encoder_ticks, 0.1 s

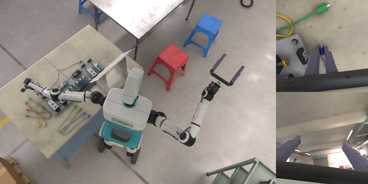R joints 38 144 -17 104 -16 -25 -14, 382 -535 861, 74 -25 62, -13 -96 -23, 128. L joints 112 107 -134 30 117 -76 -111, 65 802 14, 14 -9 -99, 53 85 0, 14. Torso joints 389. Base. Camera -581 -115 1995, 44 5 -90, 31 -94 10
2485,3686,1849,3230,1871,1766,1888,128,3320,3269,521,2395,3377,1178,781,14,389,0,0,2048

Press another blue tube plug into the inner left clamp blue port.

2485,3687,1849,3230,1871,1766,1888,128,3298,3279,544,2414,3374,1187,815,30,389,0,0,2048
